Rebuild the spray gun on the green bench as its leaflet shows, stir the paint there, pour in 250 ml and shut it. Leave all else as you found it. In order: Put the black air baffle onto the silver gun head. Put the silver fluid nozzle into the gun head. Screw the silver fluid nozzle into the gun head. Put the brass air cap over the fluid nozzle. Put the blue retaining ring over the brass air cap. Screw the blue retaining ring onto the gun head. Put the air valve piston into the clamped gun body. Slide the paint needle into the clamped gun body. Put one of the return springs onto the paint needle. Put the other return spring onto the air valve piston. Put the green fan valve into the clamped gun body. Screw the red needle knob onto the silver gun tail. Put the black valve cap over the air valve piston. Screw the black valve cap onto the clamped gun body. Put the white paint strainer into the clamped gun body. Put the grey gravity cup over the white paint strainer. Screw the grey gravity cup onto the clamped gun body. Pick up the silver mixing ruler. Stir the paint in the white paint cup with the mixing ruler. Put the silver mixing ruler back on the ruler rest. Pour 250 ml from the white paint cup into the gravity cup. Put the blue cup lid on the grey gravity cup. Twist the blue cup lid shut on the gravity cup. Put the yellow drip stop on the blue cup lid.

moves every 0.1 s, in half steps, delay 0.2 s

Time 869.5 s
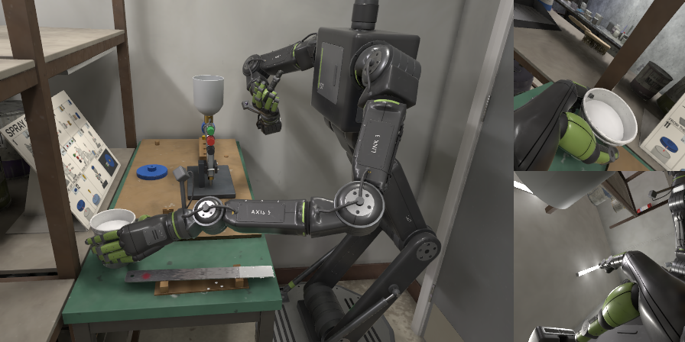C523 R507546528526407473451512413096t515488623i523605624m506607625r490540566l479539559e498554626 L424614429425538554558500581078t515497624i521399626m504408625r488408622l473407608e549586414

Lt503465495m500505499l499497499
Lm500505499
Lm500506499
L500492500
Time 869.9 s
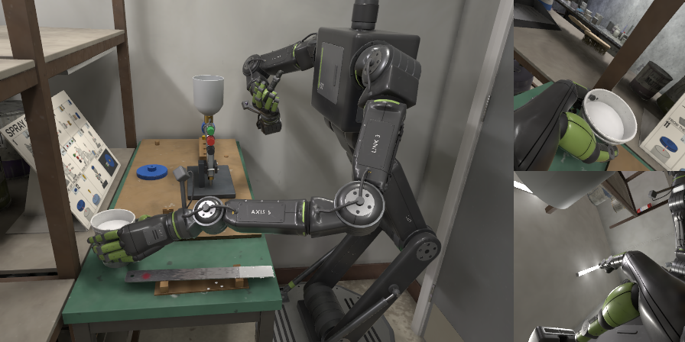C523 R507546528526407473451512413096t515488623i523605624m506607625r490540566l479539559e498554626 L424614429425538554558500581072t515493625i521403627m504410625r488408622l473409608e549586414

L500482500
L500468500
L502454501
L507440508499504502500
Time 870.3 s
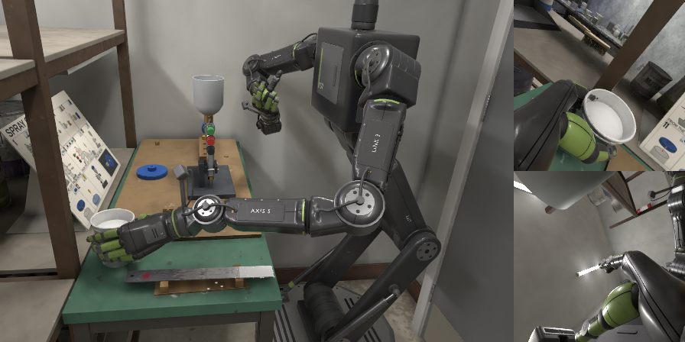C523 R507546528526407473451512413096t515488623i523605624m506607625r490540566l479539559e498554626 L424612429425538554558500581072t514493625i521402627m504410625r488408622l473408608e549586413

L514432522499508502500t505469496i499513502m500507500
L522426537500514500500e504454460
L528424552500518500500e502450459
L530424557500518500500e503452463
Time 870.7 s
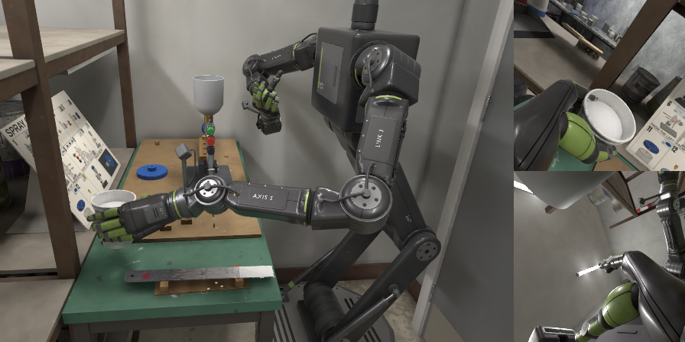C523 R507546528526407473451512413096t515488623i523605624m506607625r490540566l479539559e498554626 L425602431426538556560500580072t513493625i521402627m504410625r488408622l473408608e550581408

L532428562500520500500e500456469
L530426562502522501500t503466494i500517500m501508499r500503500l500501501e495456473
L529428563502524501500e492454476
L528430565499526502500e488454479
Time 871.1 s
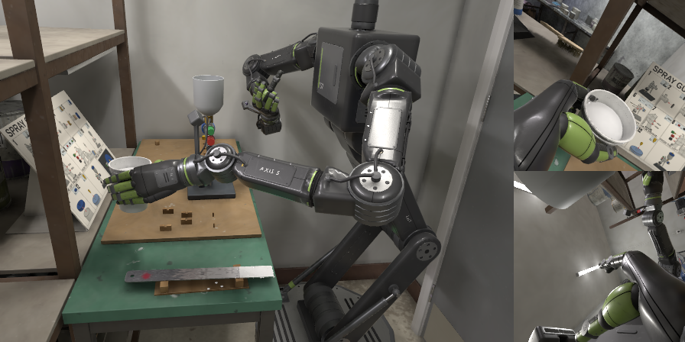C523 R507546528526407473451512413096t515488623i523605624m506607625r490540566l479539559e498554626 L433585445436538566571500570072t514494625i520403627m504411625r488408622l473408608e550571400

L529432568499528502500i500512501r500504500e484454483
L530434571500528500500e481452484
L530434571500530500500
L532440571500532500500
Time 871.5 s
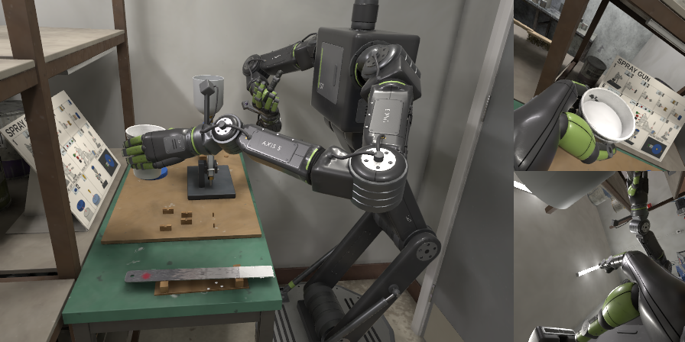C523 R507546528526407473451512413096t515488623i523605624m506607625r490540566l479539559e498554626 L439572459449538577583500555068t514490624i520407626m504408625r488409622l473409608e548562396

L534442575500534500500
L536446576500534500500
L538450577499534502500
L539456579500534500500
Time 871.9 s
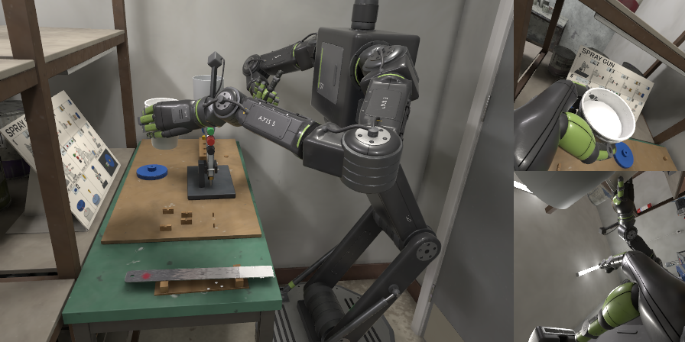C523 R507546528526407473451512413096t515488623i523605624m506607625r490540566l479539559e498554626 L447560475468538587594499535068t514491624i520407626m504408625r488409622l473409608e544552394

L540460582500536500500
L541464580500534500500
L539470575500532500500e461480516
L532478565500528500500e462484519
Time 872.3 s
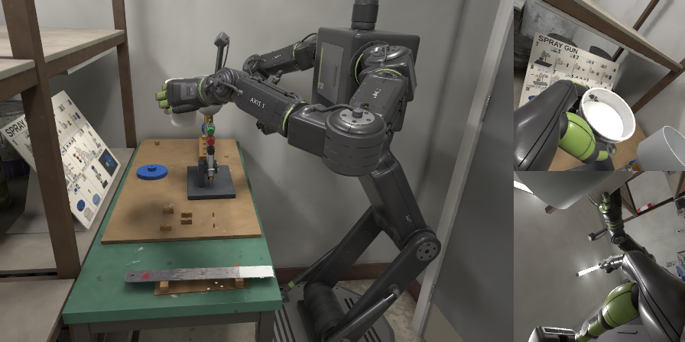C523 R507546528526407473451512413096t515488623i523605624m506607625r490540566l479539559e498554626 L455552492491538592599499510068t514491624i520407626m504408625r488409622l473409608e536546395

L523486552502522501500e469492518
L515490541502514501500t503466493i500517500m500515499l500502501
L509494531l500504501
L505496518
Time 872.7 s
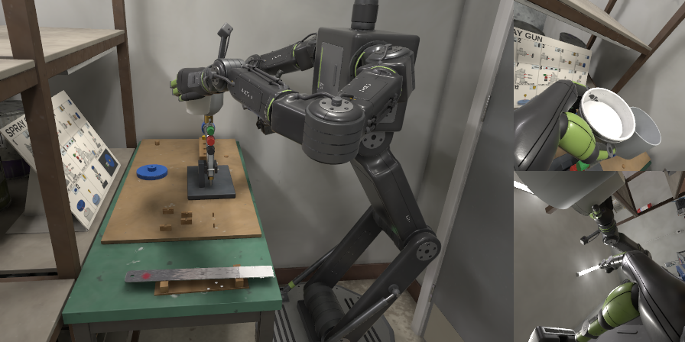C523 R507546529526407473451512413096t515488623i523605624m506607625r490540566l479539559e498554626 L461548505508537592600499492068t514491624i520407626m504408625r488409622l473409608e529543399

hold
L504496502
hold
hold
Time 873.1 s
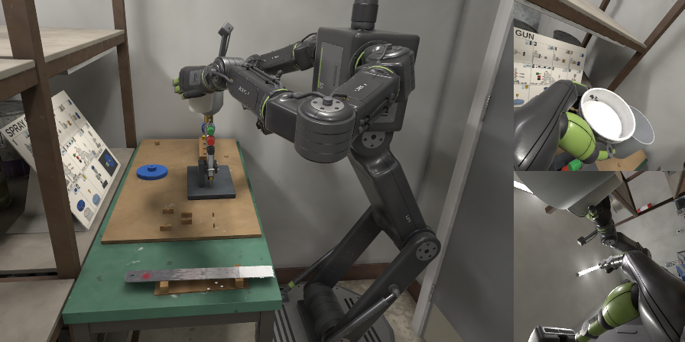C523 R507546529526407473451512413096t515488623i523605624m506607625r490540566l479539559e498554626 L462548508509537592600499490067t514491624i520408626m504409625r488410622l473413609e526543401

L503498495496500500500
L503498490489500499500
L502496487487500500500
L503496490487500500500
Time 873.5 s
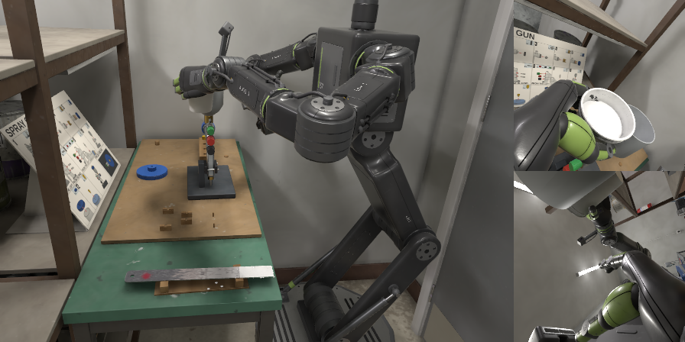C523 R507546529526407473451512413096t515488623i523605624m506607625r490540566l479539559e498554626 L462548508509539591600499490067t514491624i520408626m504409625r488410622l473413609e526543401

L504494497487500500500
L504490504486500502500
L503486508483500503500
L504484511481500502500
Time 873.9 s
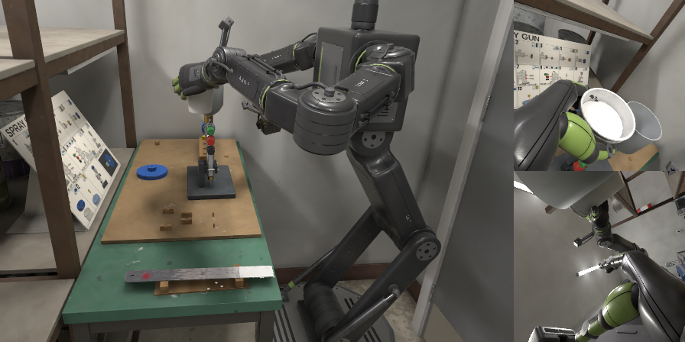C523 R507546529526407473451512413096t515488623i523605624m506607625r490540566l479539559e498554626 L462548506509548587600498491067t514491624i520408626m504409625r488410622l473413609e525540401

L505480513477500502500t503465493i501516500m500515499r500504500l500501500
L505480516472500502500
L505480516471500504500
L504480515471500504500
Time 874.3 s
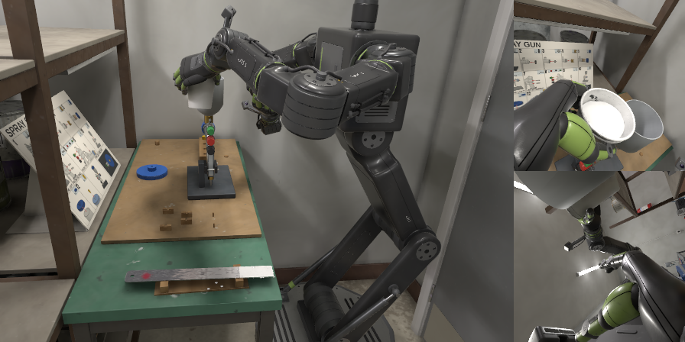C523 R507546529526407473451512413096t515488623i523605624m506607625r490540566l479539559e498554626 L462546508509561578600498491067t514491624i520408626m504409625r488410622l473414609e521534403

L504480515471500504500
L505482516474500503500
L504486511479500503500
L504490504486500502500e489470517
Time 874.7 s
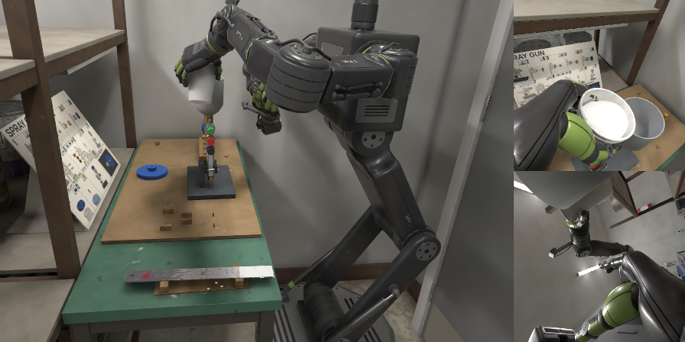C523 R507546529526407473451512413096t515488623i523605624m506607625r490540566l479539559e498554626 L463543511507577564600498491067t514491624i520408626m504409625r487410622l473414609e514525409

L504492502488502501500
L504492502488500501500
L504492502487500503500
L504492502487500503500
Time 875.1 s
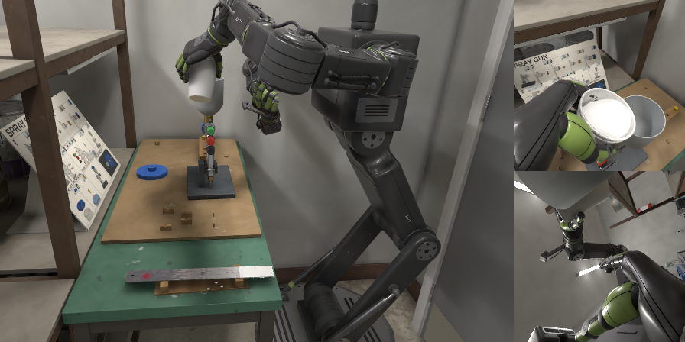C523 R507546529526407473451512413096t515488623i523605624m506607625r490540566l479539559e498554626 L463542512507583555600498491067t514491624i520408626m504409625r487410622l473414609e511519413

L504490502488500501500
L504492502488500501500
L504492502488500501500
L503492504488500501500
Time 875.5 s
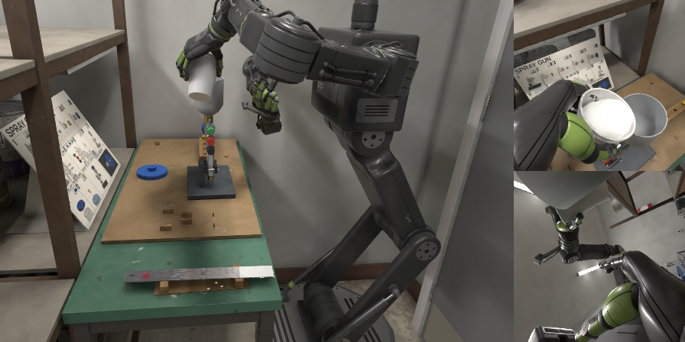C523 R507546529526407473451512413096t515488623i523605624m506607625r490540566l479539559e498554626 L463541512506588547600498492067t515491624i520408626m504409625r488410622l473414609e509515416

L503492504487500503500
L503492504487500503500
L505492503488500501500
L504492502488500501500
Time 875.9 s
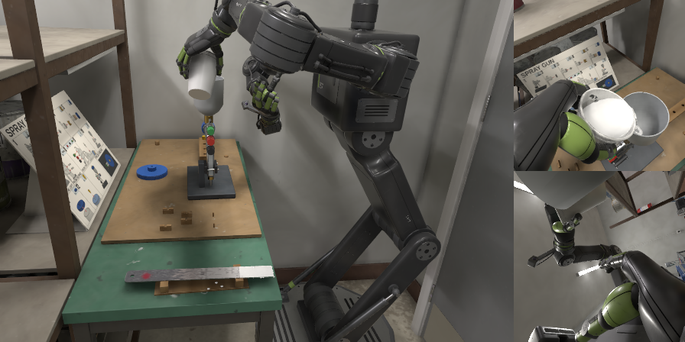C523 R507546529526407473451512413096t515488623i523605624m506607625r490540566l479539559e498554626 L463541513505592539600498492067t515491624i520408626m504409625r488410622l473414609e508512420

L504492502488502501500
L504492502488500501500
L504492502489500504500
L504494504487500503500
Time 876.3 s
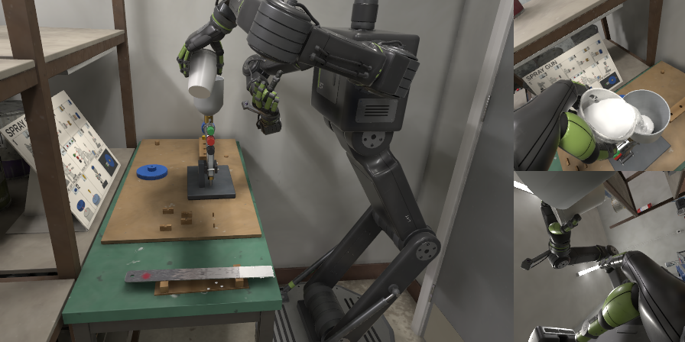C523 R507546529526407473451512413096t515488623i523605624m506607625r490540566l479539559e498554626 L463540513505595532600498491067t515491624i520408626m504409625r488410622l473414609e506508423

L503494504488500501500
L503492504488500501500
L504494502488500501500
L505494503488500501500
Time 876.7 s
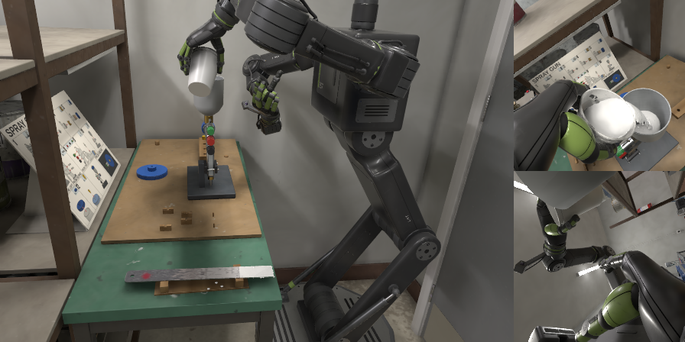C523 R507546529526407473451512413096t515488623i523605624m506607625r490540566l479539559e498554626 L463540514504597523600498492067t515491624i520408626m504409625r488410622l473414609e505505427

L505494503488500501500
L504492502487500503500
L503494504487502503500
L503494504488500501500
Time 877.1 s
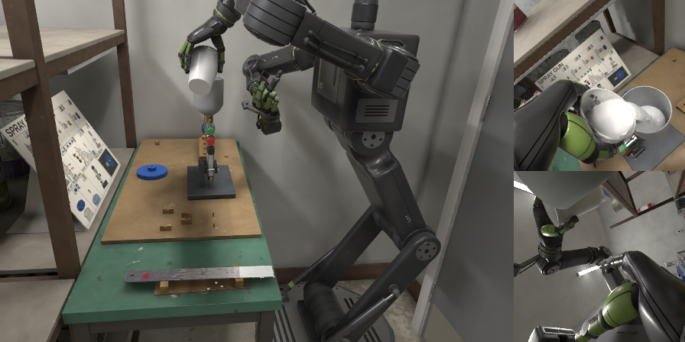C523 R507546529526407473451512413096t515488623i523605624m506607625r490540566l479539559e498554626 L463539515503599514600498492067t515491624i520408626m504409625r488410622l473414609e504502431

L504494504488500501500
L504494502488500501500
L505494503487500503500
L504494504487500503500
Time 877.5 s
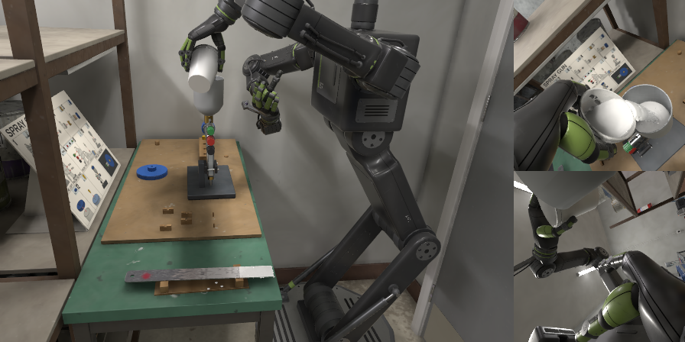C523 R507546529526407473451512413096t515488623i523605624m506607625r490540566l479539559e498554626 L463539515502600507600498492067t515491624i520408626m504409625r488410622l473414609e503499435

L503494504488500501500
L503494504490500502500
L504496502490500502500
L504496502493500501500
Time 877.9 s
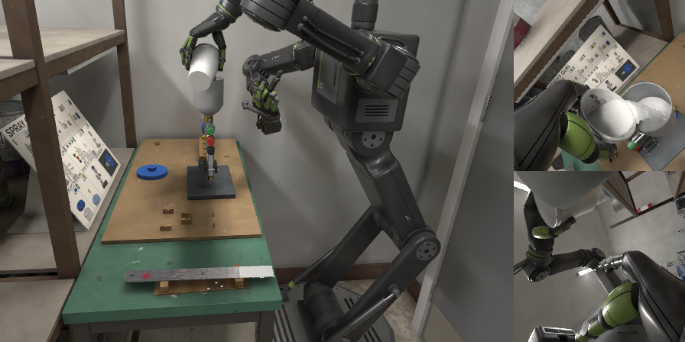C523 R507546529526407473451512413096t515488623i523605624m506607625r490540566l479539559e498554626 L463538516501600498600499492067t515491624i520408626m504409625r488410622l473414609e503496440

hold
hold
hold
hold
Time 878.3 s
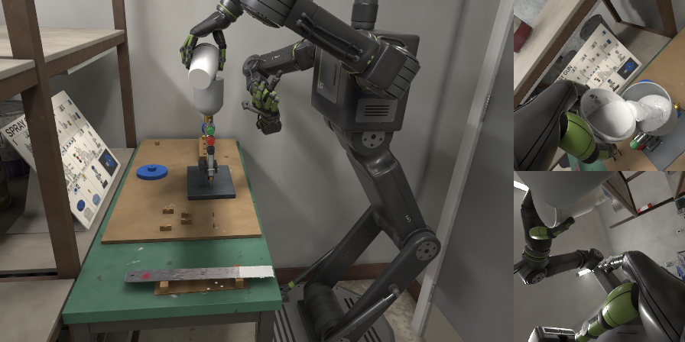C523 R507546529526407473451512413096t515488623i523605624m506607625r490540566l479539559e498554626 L463538517501600493600499492067t515491624i520408626m504409625r488410622l473414609e503494443

hold
hold
hold
hold
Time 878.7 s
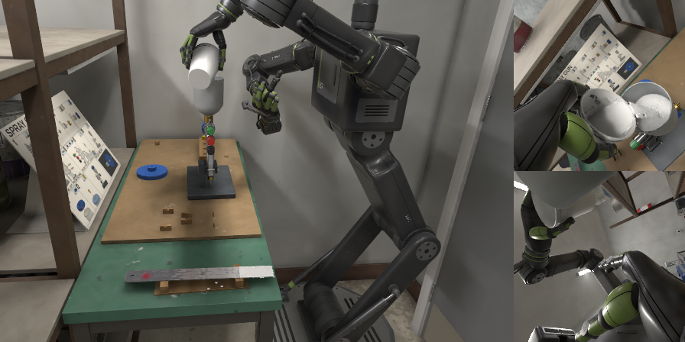C523 R507546529526407473451512413096t515488623i523605624m506607625r490540566l479539559e498554626 L463538516501600493600499492067t515491624i520408626m504409625r488410622l473414609e503495443

hold
hold
hold
hold
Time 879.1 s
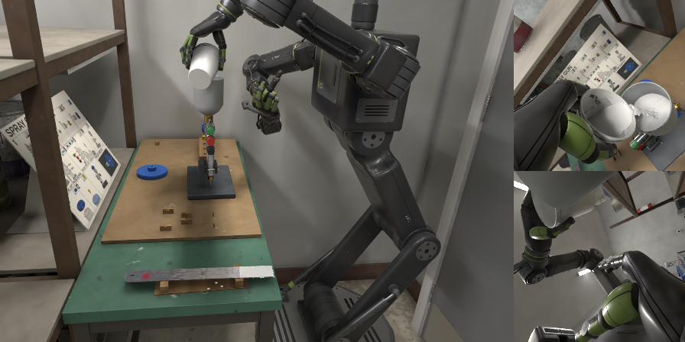C523 R507546529526407473451512413096t515488623i523605624m506607625r490540566l479539559e498554626 L463538516501600493600499492067t515491624i520408626m504409625r488410622l473414609e503495443

hold
hold
hold
hold
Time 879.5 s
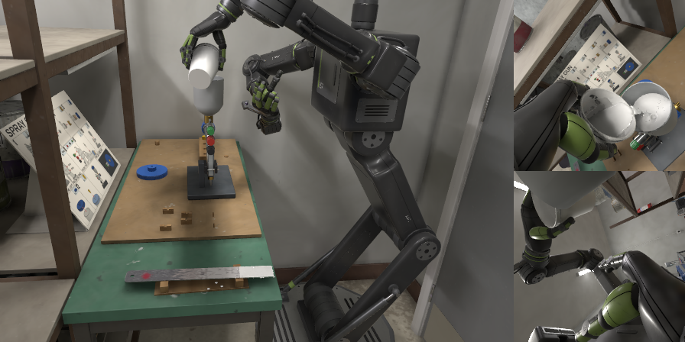C523 R507546529526407473451512413096t515488623i523605624m506607625r490540566l479539559e498554626 L463538516501600493600499492067t515491624i520408626m504409625r488410622l473414609e503495443

hold
hold
hold
hold
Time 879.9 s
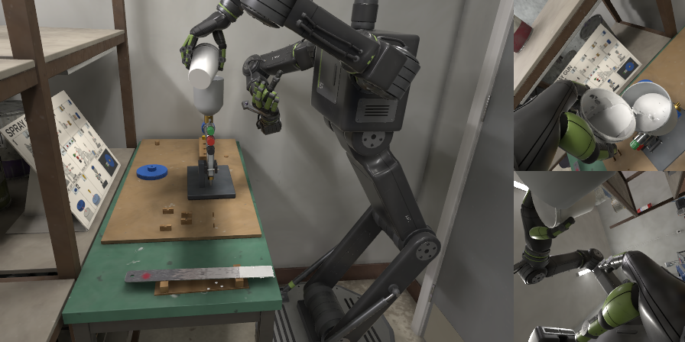C523 R507546529526407473451512413096t515488623i523605624m506607625r490540566l479539559e498554626 L463538516501600493600499492067t515491624i520408626m504409625r488410622l473414609e503495443

hold
hold
hold
hold
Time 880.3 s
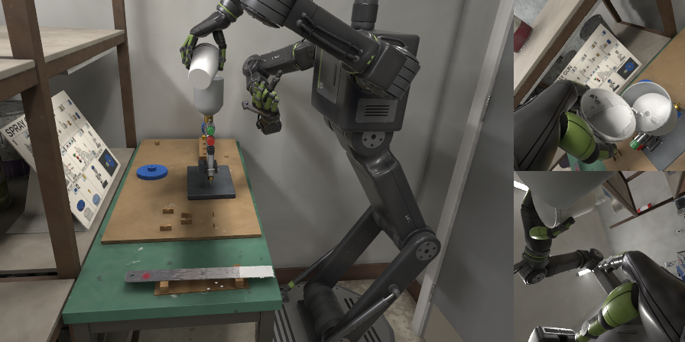C523 R507546529526407473451512413096t515488623i523605624m506607625r490540566l479539559e498554626 L463538516501600493600499492067t515491624i520408626m504409625r488410622l473414609e503495443

hold
hold
hold
hold
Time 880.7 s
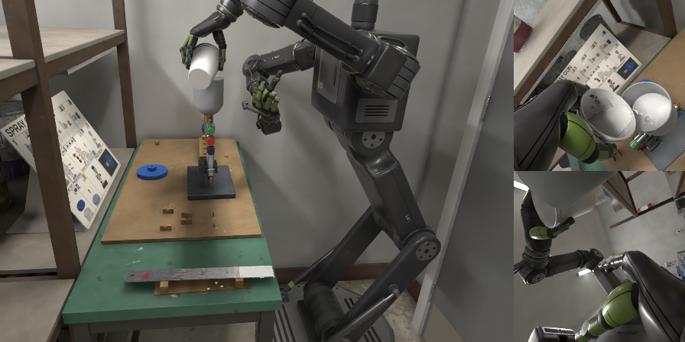C523 R507546529526407473451512413096t515488623i523605624m506607625r490540566l479539559e498554626 L463538516501600493600499492067t515491624i520408626m504409625r488410622l473414609e503495443

hold
hold
hold
hold
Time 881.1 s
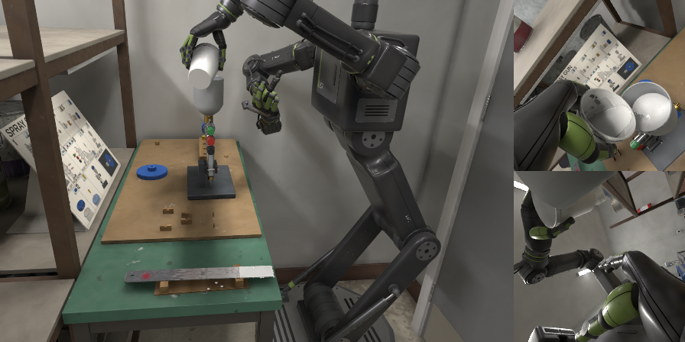C523 R507546529526407473451512413096t515488623i523605624m506607625r490540566l479539559e498554626 L463538516501600493600499492067t515491624i520408626m504409625r488410622l473414609e503495443

hold
hold
hold
hold
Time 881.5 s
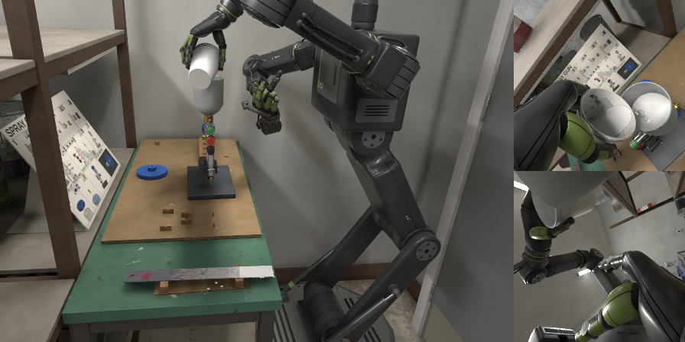C523 R507546529526407473451512413096t515488623i523605624m506607625r490540566l479539559e498554626 L463538516501600493600499492067t515491624i520408626m504409625r488410622l473414609e503495443

hold
hold
hold
hold
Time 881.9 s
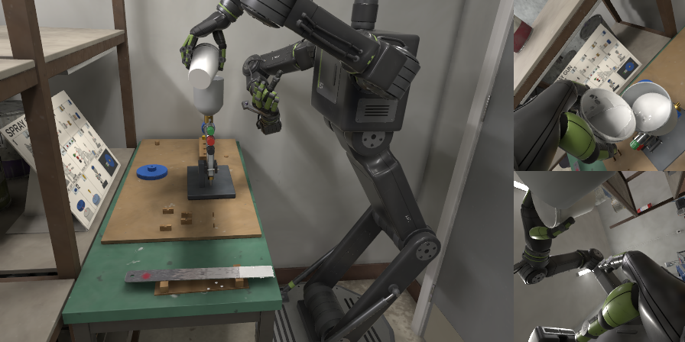C523 R507546529526407473451512413096t515488623i523605624m506607625r490540566l479539559e498554626 L463538516501600493600499492067t515491624i520408626m504409625r488410622l473414609e503495443

hold
hold
hold
hold
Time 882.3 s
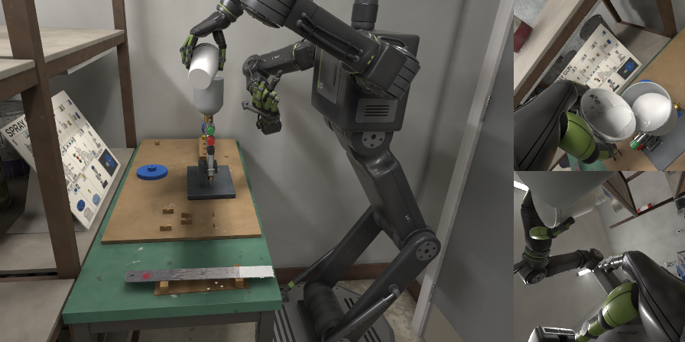C523 R507546529526407473451512413096t515488623i523605624m506607625r490540566l479539559e498554626 L463538516501600493600499492067t515491624i520408626m504409625r488410622l473414609e503495443

hold
hold
hold
hold
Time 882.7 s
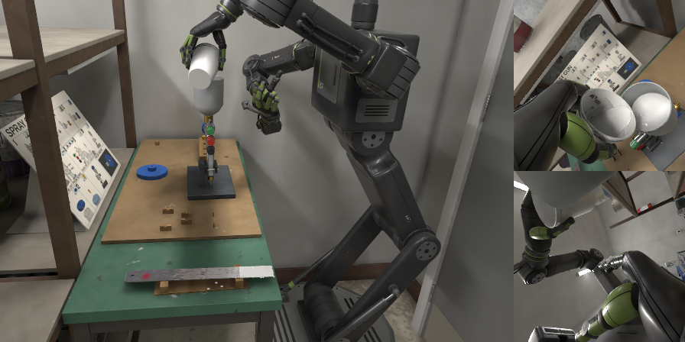C523 R507546529526407473451512413096t515488623i523605624m506607625r490540566l479539559e498554626 L463538516501600493600499492067t515491624i520408626m504409625r488410622l473414609e503495443

hold
hold
hold
hold
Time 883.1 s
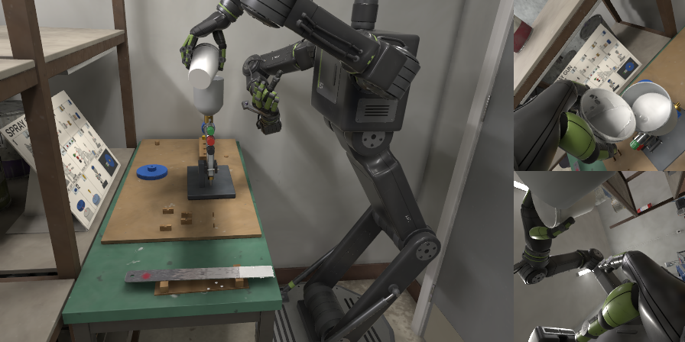C523 R507546529526407473451512413096t515488623i523605624m506607625r490540566l479539559e498554626 L463538516501600493600499492067t515491624i520408626m504409625r488410622l473414609e503495443

hold
hold
hold
hold
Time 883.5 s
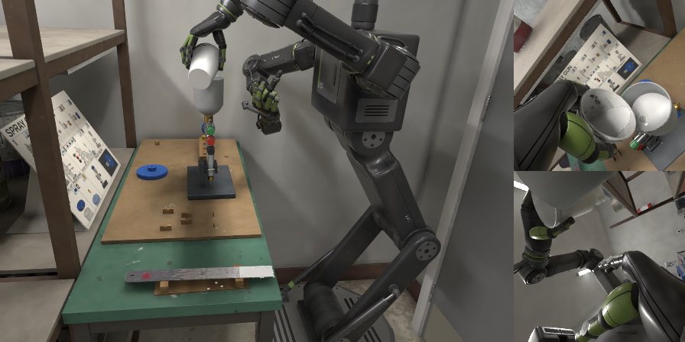C523 R507546529526407473451512413096t515488623i523605624m506607625r490540566l479539559e498554626 L463538516501600493600499492067t515491624i520408626m504409625r488410622l473414609e503495443

L504496500495500502500e504490506
L504494500490500502500e503486517
L504494500490500502500
L504496500493500501500
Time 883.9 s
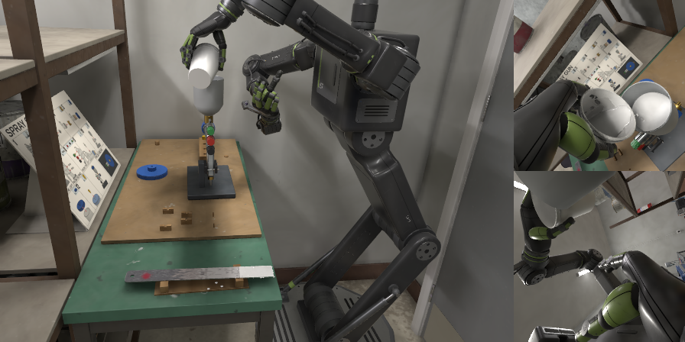C523 R507546529526407473451512413096t515488623i523605624m506607625r490540566l479539559e498554626 L463538517500600490600499492067t515491624i520408626m504409625r488410622l473414609e503494443

hold
hold
hold
hold
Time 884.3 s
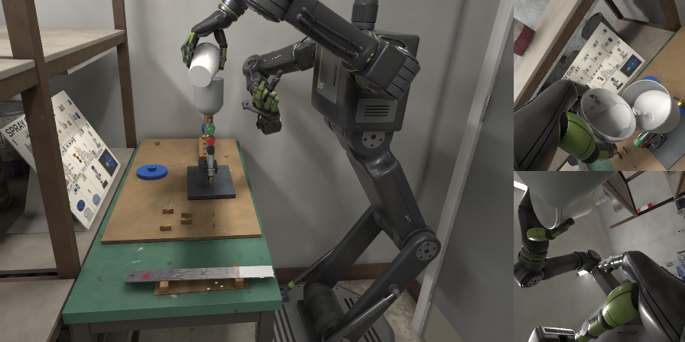C523 R507546529526407473451512413096t515488623i523605624m506607625r490540566l479539559e498554626 L463537517500599486600499492067t515491624i520408626m504409625r488410622l473414609e503492446

hold
hold
hold
hold
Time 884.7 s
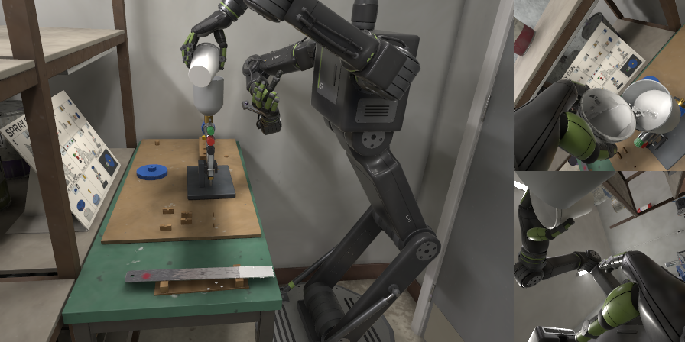C523 R507546529526407473451512413096t515488623i523605624m506607625r490540566l479539559e498554626 L463537517500599486600499492067t515491624i520408626m504409625r488410622l473414609e503492446

hold
hold
hold
hold
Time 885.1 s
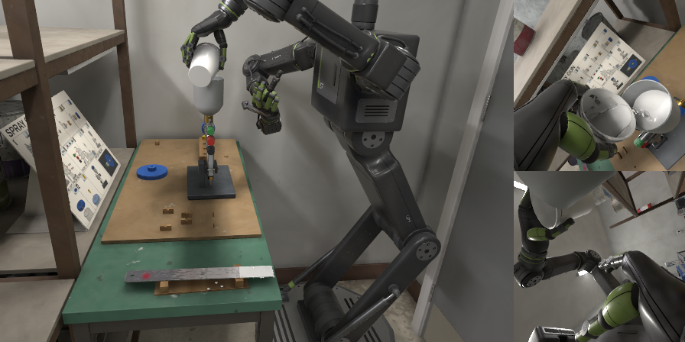C523 R507546529526407473451512413096t515488623i523605624m506607625r490540566l479539559e498554626 L463537517500599486600499492067t515491624i520408626m504409625r488410622l473414609e503492446

hold
hold
hold
hold
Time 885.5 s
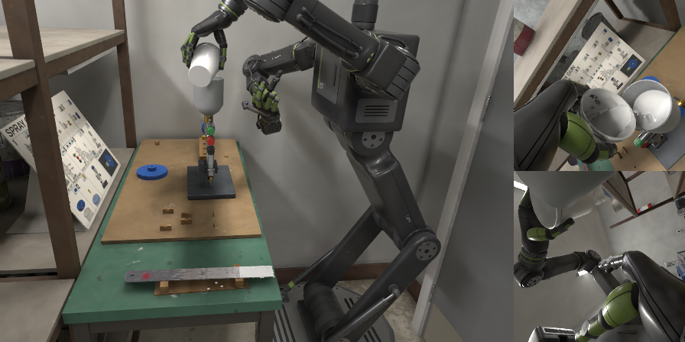C523 R507546529526407473451512413096t515488623i523605624m506607625r490540566l479539559e498554626 L463537517500599486600499492067t515491624i520408626m504409625r488410622l473414609e503492446

hold
hold
hold
hold
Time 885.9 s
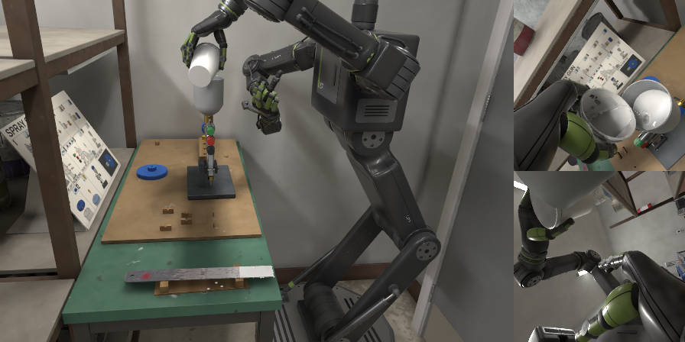C523 R507546529526407473451512413096t515488623i523605624m506607625r490540566l479539559e498554626 L463537517500599486600499492067t515491624i520408626m504409625r488410622l473414609e503492446

hold
hold
hold
hold
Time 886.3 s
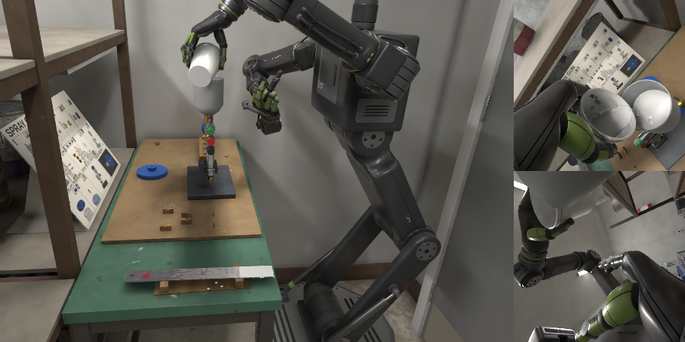C523 R507546529526407473451512413096t515488623i523605624m506607625r490540566l479539559e498554626 L463537517500599486600499492067t515491624i520408626m504409625r488410622l473414609e503492446

hold
hold
hold
hold
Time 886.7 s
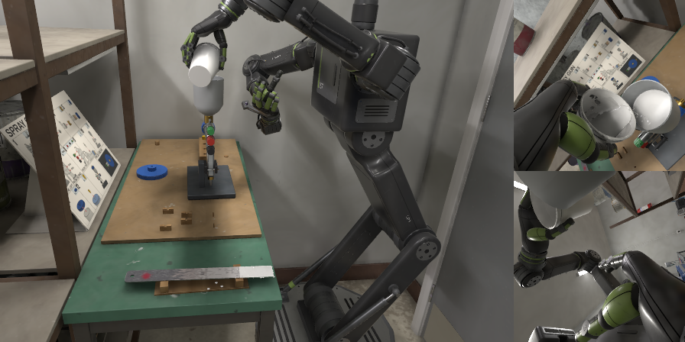C523 R507546529526407473451512413096t515488623i523605624m506607625r490540566l479539559e498554626 L463537517500599486600499492067t515491624i520408626m504409625r488410622l473414609e503492446

hold
hold
hold
hold
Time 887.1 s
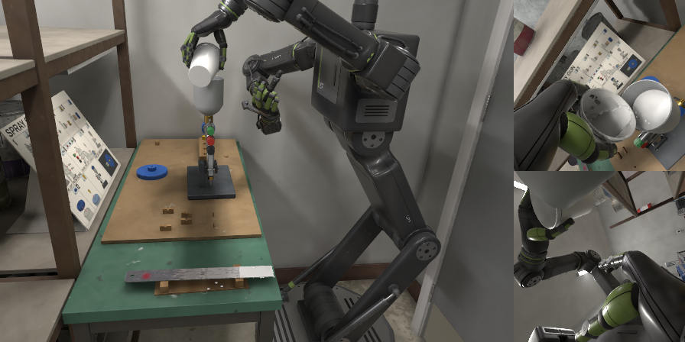C523 R507546529526407473451512413096t515488623i523605624m506607625r490540566l479539559e498554626 L463537517500599486600499492067t515491624i520408626m504409625r488410622l473414609e503492446

hold
hold
hold
hold
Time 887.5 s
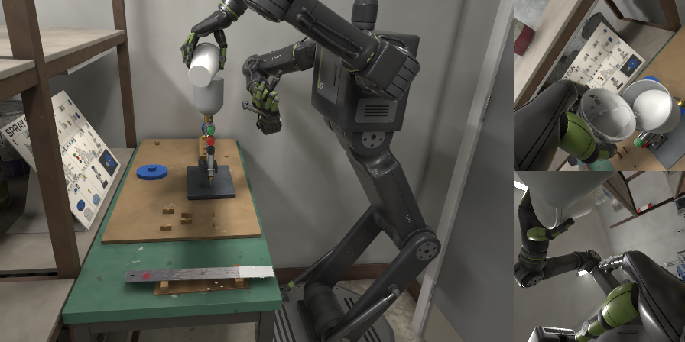C523 R507546529526407473451512413096t515488623i523605624m506607625r490540566l479539559e498554626 L463537517500599486600499492067t515491624i520408626m504409625r488410622l473414609e503492446

hold
hold
hold
hold
